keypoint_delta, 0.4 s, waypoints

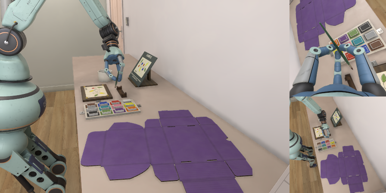R -122 276 975, 20 74 -65, -65 60 47, 10, tips 0 -13 146, 10 6 145, -12 7 146. Base. Camera 418, 0 35 94, 100 0 0

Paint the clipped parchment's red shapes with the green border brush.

R515536451493508507506497499t500501499i496498498m502501499 B500500500
